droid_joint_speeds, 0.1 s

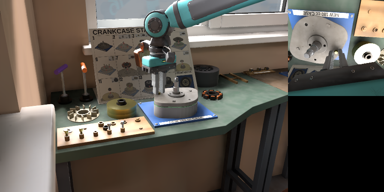R joints 16 7 104 0 69 33, 685 -176 81, 0 0 -100, 75 67 0, 17. Base. Camera 611 690 396, 14 -92 -36, -99 -14 -1

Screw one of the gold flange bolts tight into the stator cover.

[0.00, 0.00, 0.01, 0.00, -0.01, -2.08, 0.85, 0.000, 0.000, 0.00]
